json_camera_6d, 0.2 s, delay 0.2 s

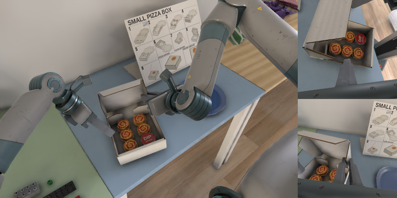R -8 -9 784, -46 -8 88, 82 -41 40, 11. L -133 113 753, 54 56 63, 55 34 -77, 0. Base. Camera 1421, 1 -70 -71
{"right": {"position": [-0.008, -0.009, 0.784], "rotation": [-0.327, -0.910, -0.257, 0.823, -0.407, 0.395], "gripper": 0.011}, "left": {"position": [-0.133, 0.113, 0.753], "rotation": [0.643, -0.755, 0.127, 0.546, 0.336, -0.767], "gripper": 0.000}, "base": [0.000, 0.000, 0.000]}

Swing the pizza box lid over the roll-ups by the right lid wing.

{"right": {"position": [0.010, 0.036, 0.785], "rotation": [-0.226, -0.885, -0.408, 0.821, -0.398, 0.409], "gripper": 0.009}, "left": {"position": [-0.133, 0.116, 0.758], "rotation": [0.641, -0.756, 0.134, 0.554, 0.336, -0.761], "gripper": 0.000}, "base": [0.000, 0.000, 0.000]}
